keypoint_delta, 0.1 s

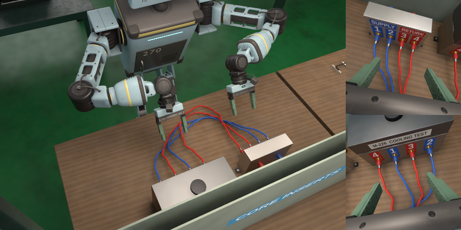R 39 995 631, 25 77 -59, -91 -1 -41, 88. L 346 990 761, 25 77 -58, -91 -1 -41, 88. Base. Camera 2015, 3 81 59, 100 -3 0

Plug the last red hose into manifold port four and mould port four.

R494494501499501501499501501 L500495506501498498501498498 B500500500
